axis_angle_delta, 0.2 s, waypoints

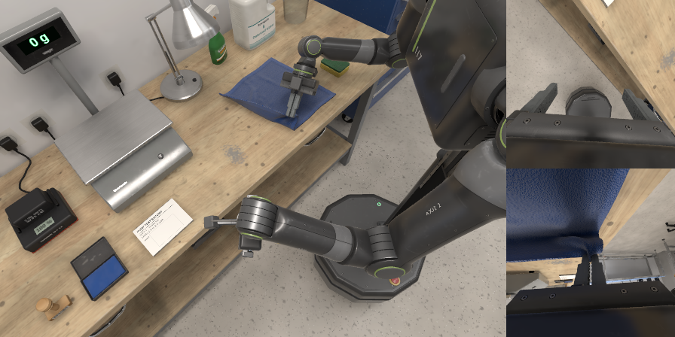R 395 -202 970, 29 63 -72, -89 46 4, 3. L 520 210 1011, 18 -25 -95, -6 -97 24, 110. Camera 444 473 1743, 8 -51 -85, -100 -2 -8

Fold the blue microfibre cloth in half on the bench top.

right position: -3.9 -3.1 0.0; rotation: 0.59 -0.22 0.78 9.1; gripper: 0.1
left position: 0.0 0.1 -0.1; rotation: 0.92 -0.15 0.36 0.1
